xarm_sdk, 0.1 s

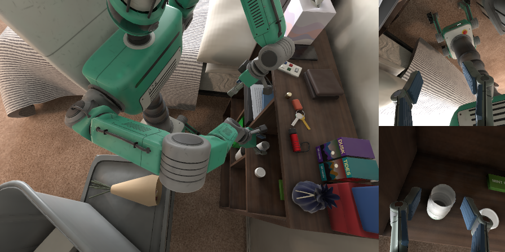R 604 6 866, 77 30 -56, 36 -93 0, 62. L 385 108 1020, -30 1 -95, -16 -99 4, 62. Base. Camera 400 -351 1582, -16 36 -92, 88 47 3
right.set_servo_cartesian([604.4, 5.7, 866.1, -179.6, -56.2, 20.9])
right.set_gripper_position(456)
left.set_servo_cartesian([385.1, 108.5, 1020.4, 177.8, 17.3, -9.6])
left.set_gripper_position(457)
base.move(0.0, 0.0, 0.0)

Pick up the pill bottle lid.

right.set_servo_cartesian([596.0, 0.8, 868.8, -179.7, -56.1, 20.8])
left.set_servo_cartesian([394.3, 93.1, 1010.8, 177.7, 13.7, -9.2])
base.move(0.1, 0.2, 0.0)
